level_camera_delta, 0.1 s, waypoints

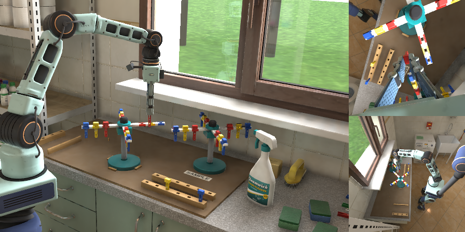R -78 521 1562, 0 100 0, -12 0 99, 13. Base. Camera 1695, 1 33 94, 100 -4 0

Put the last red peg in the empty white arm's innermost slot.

R470494550500489500487 B500500500
